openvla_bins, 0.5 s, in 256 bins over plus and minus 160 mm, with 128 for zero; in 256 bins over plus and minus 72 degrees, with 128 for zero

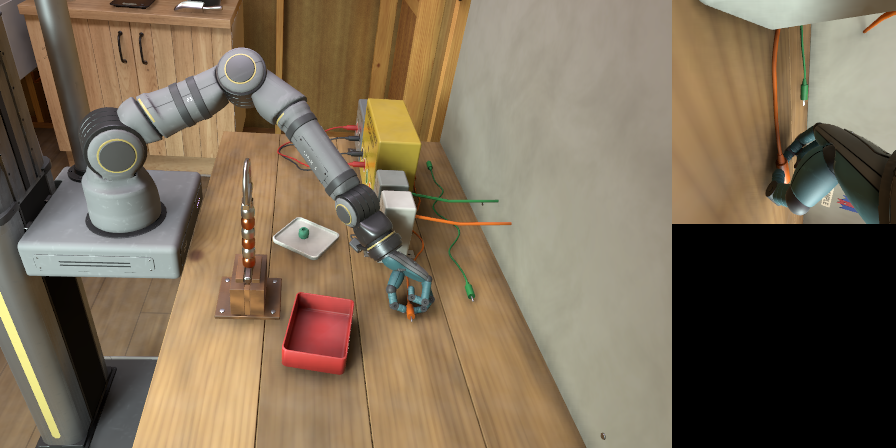R 133 161 895, -5 99 -12, 100 6 6, 4, tips 15 26 90, 15 48 91, 6 37 54. Base. Camera 644, 8 -81 -58

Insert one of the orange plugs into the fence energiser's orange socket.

128 107 103 127 125 129 0 129 134 125 129 123 125 128 128 128 128 128 128
